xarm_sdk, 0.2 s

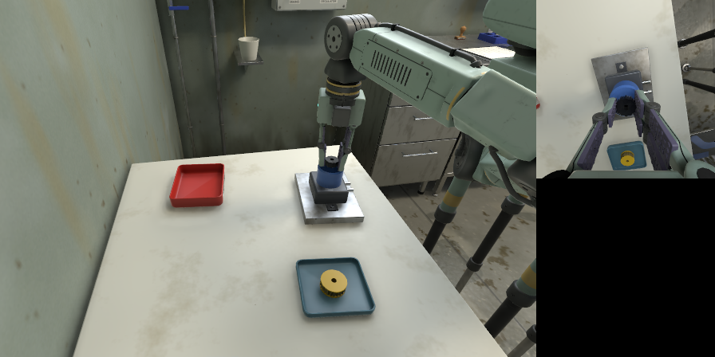R 538 -90 978, 0 0 -100, -95 32 0, 28. Base. Camera 788 432 1340, -16 -79 -60, -98 20 1
arm.set_servo_cartesian([537.7, -90.5, 977.8, 179.9, -0.1, -108.8])
arm.set_gripper_position(195)
base.move(0.0, 0.0, 0.0)

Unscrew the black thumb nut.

arm.set_servo_cartesian([536.9, -89.7, 976.7, 179.9, -0.1, -107.9])
arm.set_gripper_position(2)
base.move(-0.1, 0.1, 0.0)
